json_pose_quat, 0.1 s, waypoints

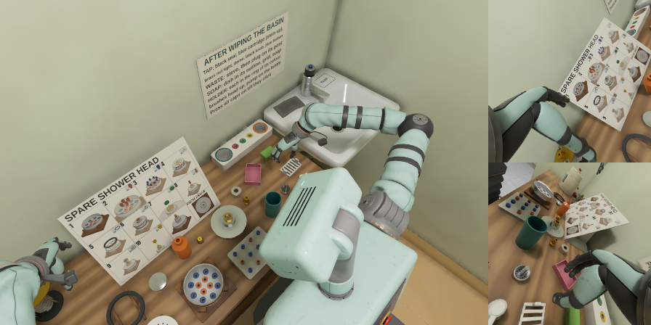R 462 -314 126, 0 0 -100, 47 88 0, 39, tips 13 13 104, 20 65 105, 5 65 105. L 519 381 314, 0 0 -100, -94 34 0, 81, tips 13 10 103, 18 -89 104, 3 -90 105. Base. Camera 74 220 968, 45 -39 -80, -69 -72 -4
{"right": {"position": [0.462, -0.314, 0.126], "rotation": [0.001, 0.243, 0.970, -0.002], "gripper": 0.039, "thumb": [0.013, 0.013, 0.104], "index": [0.020, 0.065, 0.105], "middle": [0.005, 0.065, 0.105]}, "left": {"position": [0.519, 0.381, 0.314], "rotation": [0.000, 0.573, -0.819, -0.001], "gripper": 0.081, "thumb": [0.013, 0.010, 0.103], "index": [0.018, -0.089, 0.104], "middle": [0.003, -0.090, 0.105]}, "base": [0.000, 0.000, 0.000]}

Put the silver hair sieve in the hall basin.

{"right": {"position": [0.422, -0.283, 0.098], "rotation": [0.000, 0.123, 0.992, -0.002], "thumb": [0.013, 0.012, 0.105], "index": [0.020, 0.064, 0.105]}, "left": {"position": [0.519, 0.382, 0.314], "rotation": [0.003, 0.573, -0.820, 0.000]}}
